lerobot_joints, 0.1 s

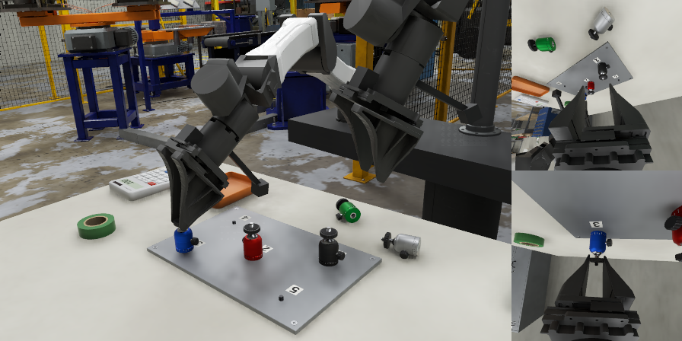R joints 23 69 38 24 110 17, 696 -80 57, 79 -3 -61, 5 100 1, 24. L joints 24 25 86 39 90 0, 483 108 132, 45 -21 -87, 41 91 -1, 44. Camera 973 473 354, -57 -75 -34, -78 62 -5
{"right_j1.pos": 22.9, "right_j2.pos": 68.6, "right_j3.pos": 37.8, "right_j4.pos": 24.1, "right_j5.pos": 109.6, "right_j6.pos": 17.0, "right_grip.pos": 32, "left_j1.pos": 24.2, "left_j2.pos": 25.2, "left_j3.pos": 85.9, "left_j4.pos": 39.4, "left_j5.pos": 89.8, "left_j6.pos": 0.3, "left_grip.pos": 58}

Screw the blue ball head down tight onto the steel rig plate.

{"right_j1.pos": 23.3, "right_j2.pos": 70.6, "right_j3.pos": 34.6, "right_j4.pos": 25.3, "right_j5.pos": 110.7, "right_j6.pos": 17.6, "right_grip.pos": 62, "left_j1.pos": 24.2, "left_j2.pos": 25.2, "left_j3.pos": 85.9, "left_j4.pos": 39.4, "left_j5.pos": 89.8, "left_j6.pos": 0.3, "left_grip.pos": 58}
